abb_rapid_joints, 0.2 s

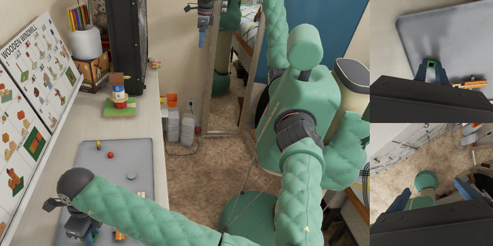R joints -12 132 47 124 -41 87 -125, 493 -226 1238, 0 0 -100, 0 -100 0, 110. L joints 129 78 -121 95 97 -96 9, 687 679 997, 0 1 -100, -10 -99 -1, 21. Torso joints 526. Base. Camera 404 1045 1714, 9 -79 -61, -99 -15 5
T_ROB_R: MoveAbsJ [-12.4,132.4,46.7,123.6,-40.8,87.0,-125.1], vmax, fine, tool0;
T_ROB_R: g_MoveTo 110.0;
T_ROB_L: MoveAbsJ [128.8,78.4,-121.0,94.8,97.3,-96.5,8.9], vmax, fine, tool0;
T_ROB_L: g_MoveTo 20.9;
Set_torso [526.1];
Set_base [0.0,0.0,0.0];

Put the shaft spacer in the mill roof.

T_ROB_L: MoveAbsJ [129.1,78.2,-120.5,94.6,97.5,-97.3,8.9], vmax, fine, tool0;
T_ROB_L: g_MoveTo 12.1;
